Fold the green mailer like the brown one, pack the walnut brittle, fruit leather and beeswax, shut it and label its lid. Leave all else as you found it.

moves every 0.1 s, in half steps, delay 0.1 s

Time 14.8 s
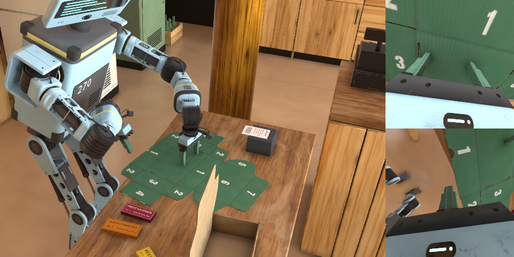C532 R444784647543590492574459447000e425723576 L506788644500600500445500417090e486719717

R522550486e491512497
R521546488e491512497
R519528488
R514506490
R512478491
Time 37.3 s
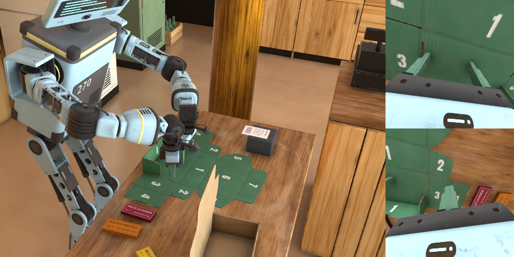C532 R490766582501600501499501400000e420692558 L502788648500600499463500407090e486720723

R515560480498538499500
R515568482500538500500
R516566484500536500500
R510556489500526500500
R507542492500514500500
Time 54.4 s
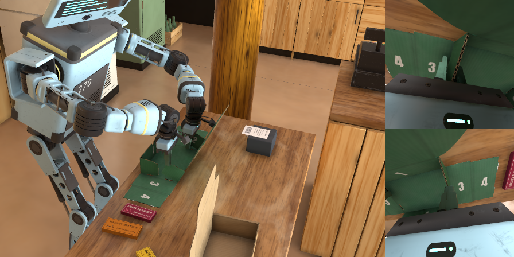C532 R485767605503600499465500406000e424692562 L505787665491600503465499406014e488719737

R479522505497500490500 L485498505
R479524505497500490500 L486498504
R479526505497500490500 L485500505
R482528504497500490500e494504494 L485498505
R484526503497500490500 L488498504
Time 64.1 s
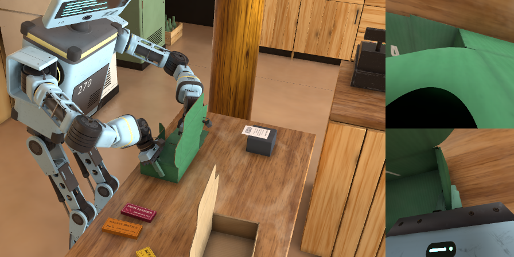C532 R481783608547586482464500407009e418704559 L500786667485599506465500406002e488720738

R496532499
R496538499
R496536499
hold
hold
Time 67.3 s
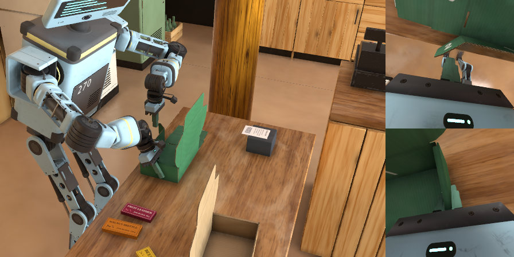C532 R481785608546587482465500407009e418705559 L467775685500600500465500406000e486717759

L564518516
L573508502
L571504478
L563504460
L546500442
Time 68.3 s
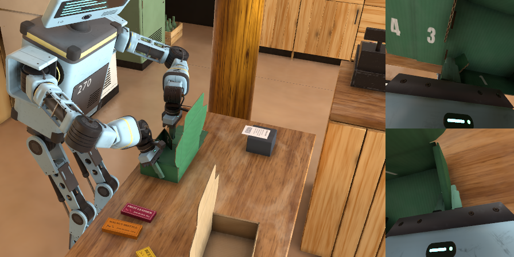C532 R481785608546587483464500407009e418705560 L486778667500600500465500406000e489717746

L455502476
L456502487
L470502494
R499524497499500497500 L492496499
L508462507
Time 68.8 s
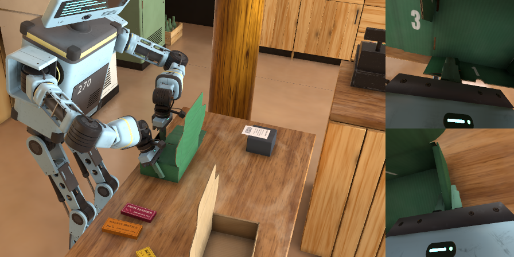C532 R481785609546587484466500406009e418704559 L476778663501600500465500406000e488720739

L521426520
L535420538
L545438552e510456556
L553468567e501466570
L557492579e491478581
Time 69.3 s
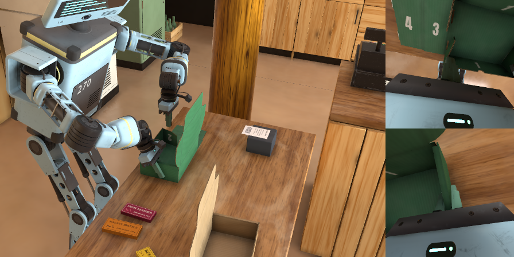C532 R481785609546587483466500406009e418705559 L484762672501600500465500406000e490711747

L558504584e483484585
L559506584
L560510583
L557518579
L554538570
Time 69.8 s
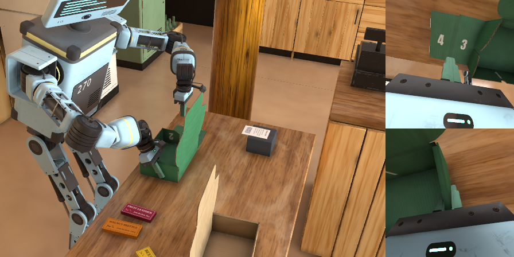C532 R481785609546587483466500406009e418704560 L499763694500600500465500406000e486707769

L549560560
L543580547
L537586534
L527578524e496520501
L516560514
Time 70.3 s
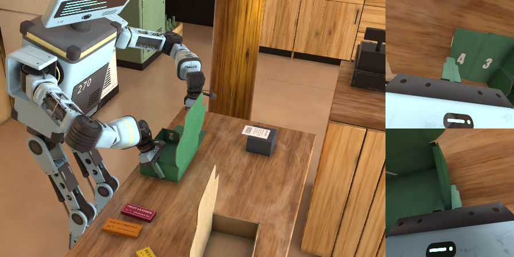C532 R481785609546587483466500406009e418704559 L511781708500600500465500406000e481711777

L511542506
L504528499
L501516498
hold
L500506500
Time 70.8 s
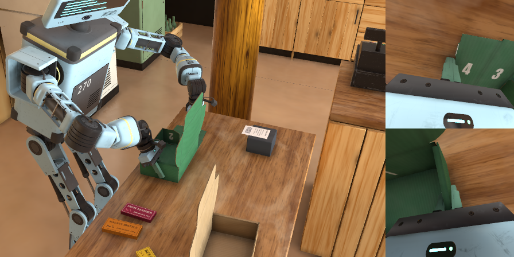C532 R481785609546587483466500406009e418705559 L512789709500600500465500406000e480713776

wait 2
R499524496504504495500 L497504501500498500500
R499524496506504494500 L495500502
R499524496506504496500 L492498504501496503500
L493496502
L496496494500498500500
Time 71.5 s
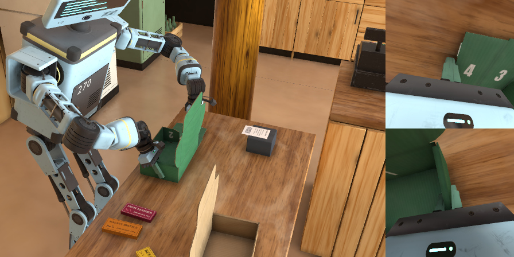C532 R481785609547587486466504406009e417705558 L511789710500600500467500406000e480713777

L498494489
L498480489
L498462489
R499524497499502497500 L495450483
R499524497497502497500 L493444476498500499500
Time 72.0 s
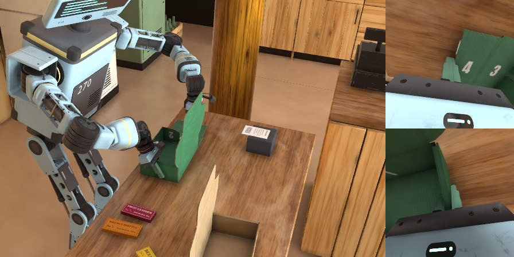C532 R480785609547587486466504406009e417705558 L510783708501600500468500405000e480712778

R499524497496502499500 L492438468497500497500
R499524496496502499500 L491436459496500492500e513476488
L490436450496500488500
R499524496496502499500 L488436445495500483500
L486444436492500480500
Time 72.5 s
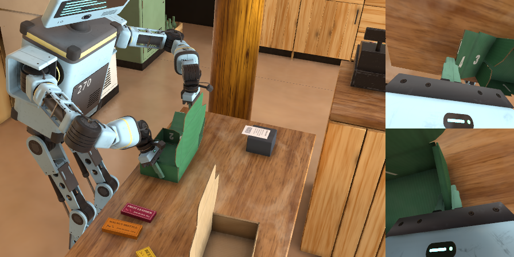C532 R480785609546587483465500406009e418705559 L508766699508600498468500405000e483707775

L487452430491500478500
L485464423490500473500
L484476418490500469500
L482486417490500469500
L482492419489500471516e518512436
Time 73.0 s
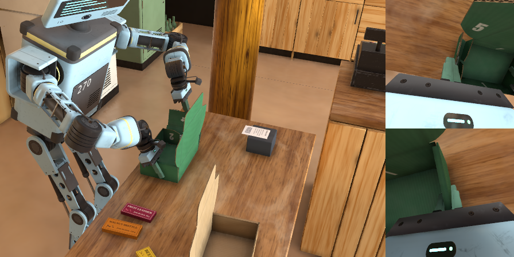C532 R480785609546587483465500406009e418705559 L503755681532594489468500405000e487706765

L486500436489502477500
L491508459489502483532
L497516478488502492500
L498522487487504500530
L501528492488504504500
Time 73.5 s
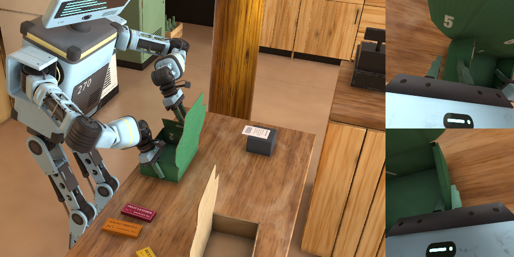C532 R480785609546587483465500406009e418705559 L500756669546586480466495406044e489710755

L502534494488504504529
L503546497485504505500
L504556495483504505500
L498556487488504504494
L495554479495502502478e493522489
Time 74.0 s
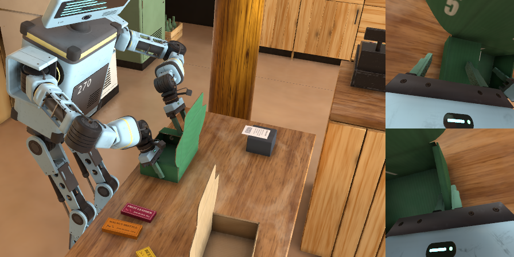C532 R480785609546587483465500406009e418705559 L500767667542584467464482409081e485716762

L493554478504500501500
L495554483511498498485
L496558492518496496500
L499554502521494495478
L502536513521494495500
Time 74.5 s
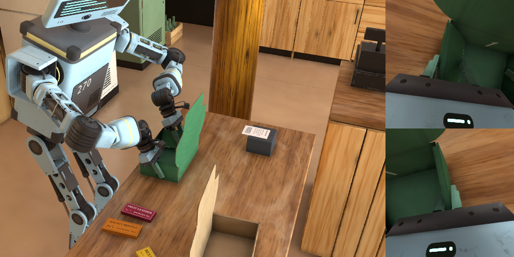C532 R480785609546587483465500406009e418705559 L499780664544586474465490407043e484723755

L497518514516498497471
L497510514509498499500
L500508519
L502506518
L502506513508500501500
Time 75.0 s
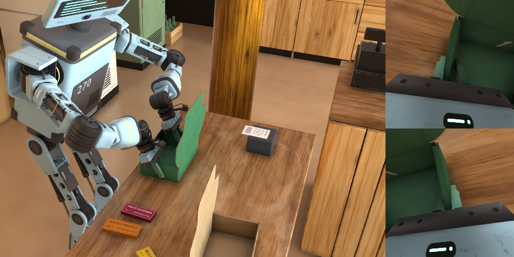C532 R481785609546587483466500406009e418705559 L499782667548586480467496406021e484725753

L501504509
L501504504
L499500502
hold
L499498502501500503497
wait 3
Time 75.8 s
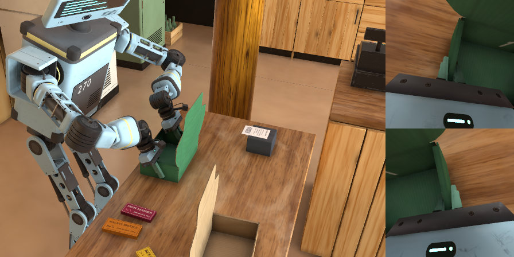C532 R481785609546587484466500406009e418705559 L499782668548586483468500405009e484724753

hold
L499508502e503494499
L499516502
R499524496 L499522502
L499532502
L499538502503500503504
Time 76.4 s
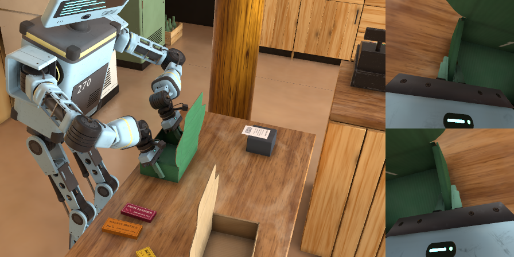C532 R481785609546587484466500406009e418705559 L499782668548586483468499405009e484723753

L499542502
L501538503
L501532503500500500500
hold
hold
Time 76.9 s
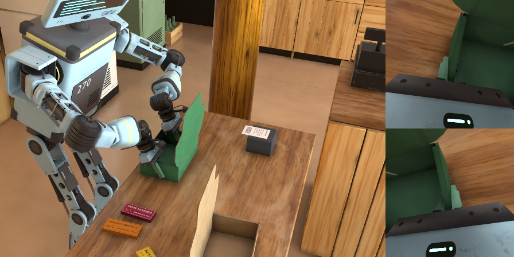C532 R481785609546587483466500406009e418705560 L499784668547587484468500405010e484724752

hold
hold
R499512497499504497511 L502516501501500498513
R497496497499504497517 L502498501500500500517
R494466500501502504500e499474491 L499466502502500505500
R491434501503500510500e500450489 L495432502503500510500
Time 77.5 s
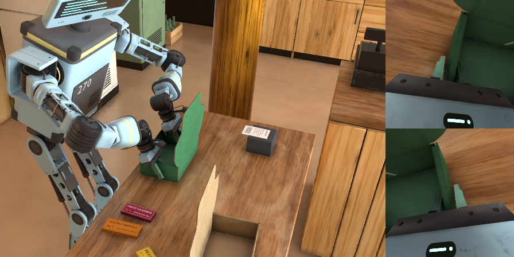C532 R480785609545588483465500406026e418705559 L498785668545588485468500405026e484725752

R489414502505498517500e496436488 L488412504504502518500
R484416497507498522507e490436486 L488410509507504524500
R478434471509498522500 L495420520507514522500
R469460438507498522508 L501434534506524519506
R462484415505498517500 L508450545503532516500
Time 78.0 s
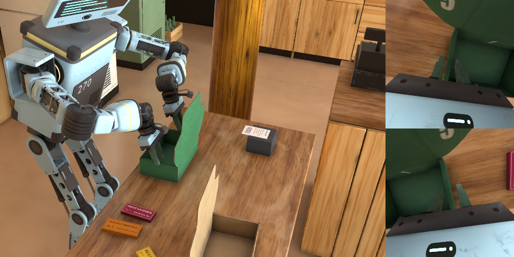C532 R476765607531594489467500406033e415690554 L497763671530594487463499407026e488713755

R462500402504498514508 L511464546502536513500
R462510398504498514500e425492459 L513472549500536513500
R464510398504498512508e429492467 L513470549500536511506
R463510400502498511500e431496472 L513470549500536511500
R461508399502498511508e436500478 L513470547500536511503
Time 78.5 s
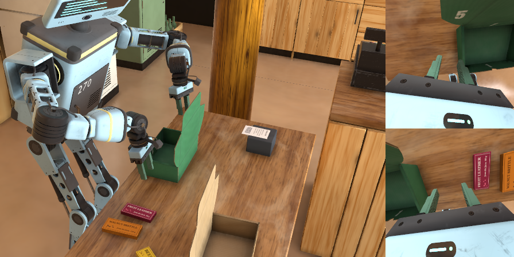C532 R466763581519598494469500405057e396687543 L499752683514597482436495423038e486704770

R462510398504498514500e443502482 L513472549500536511500
R462508398504498514509e450502487 L512470551500538511503
R462508398502498511500e455502490 L513470549500538511500
R461508399502498511508e462502493 L509474546500534511500
R462510398502498511500e472502495 L506484530500520506500
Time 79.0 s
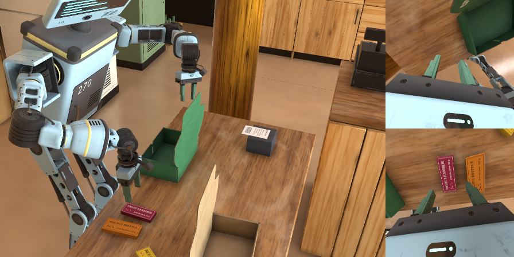C532 R455765554508600498471500404074e380687539 L503743697498598480415488450044e481698781

R465510405502498511500
R477504439501498509500 L500500500502502501500
hold
L500502500500500500500
hold
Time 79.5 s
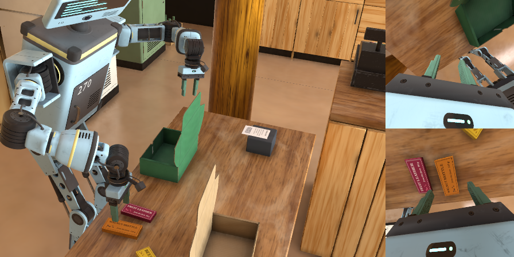C532 R448766535500600500472500404082e375687538 L504741700493598481410485458044e481697783

hold
L500502500
R498502499 L500504500
R497502501
L500504500
